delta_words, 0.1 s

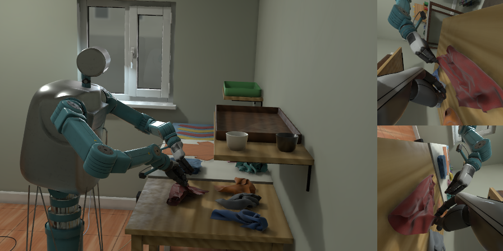R 3 628 1813, 63 78 -4, 20 -11 97, 0, tips 17 49 122, 22 60 125, 5 40 122. L 30 620 1973, 63 77 -2, -4 6 100, 0, tips 16 -48 122, 21 -59 125, 4 -46 123. Base. Camera 710, 1 21 98, 100 -4 0

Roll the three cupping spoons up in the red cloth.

R left 6 up 1 away 1 tipright 2t502519490i498485494m500498499 L left 7 away 1 tipright 2t499502501i500501499m500497502 B500500500
